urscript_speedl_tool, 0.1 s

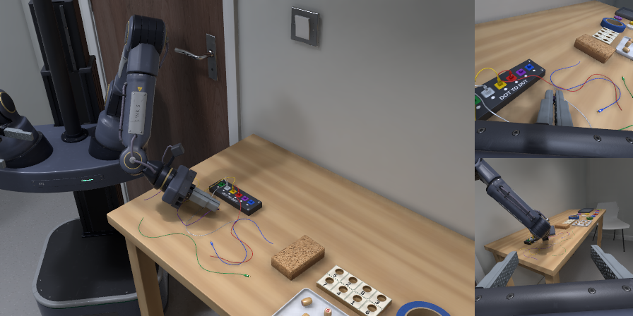R -559 651 1034, 97 7 -22, -22 1 -98, 110. L -84 799 986, 85 48 -20, -18 -9 -98, 3. Camera 840, -2 56 83, 100 3 0

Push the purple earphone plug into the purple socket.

speedl(in_tool([0.000, 0.000, 0.000, 0.00, 0.00, 0.00]), a=5) # right
rq_move(0) # right
speedl(in_tool([0.050, -0.004, -0.004, 0.68, 0.13, -1.34]), a=5) # left
rq_move(255) # left
